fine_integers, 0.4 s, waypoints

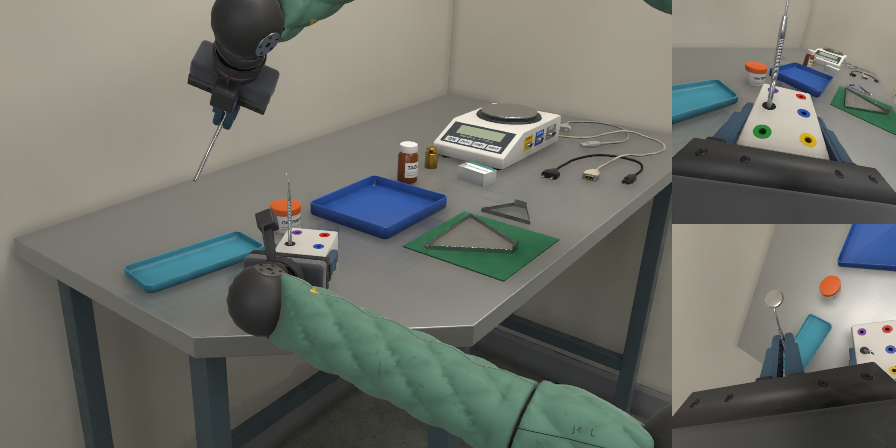R 882 -585 243, 10 -65 -75, -88 29 -38, 5. L 783 -506 46, -43 -88 -18, -90 44 0, 80. Camera 985 454 529, -23 -89 -40, -97 25 1
88184,-58536,24329,14369,-22887,9404,490,78334,-50583,4611,9625,-15464,8042,7996

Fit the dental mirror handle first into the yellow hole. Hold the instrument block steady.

85057,-55034,26570,16266,-18696,12381,3,78359,-50582,4591,9628,-15473,8052,6992
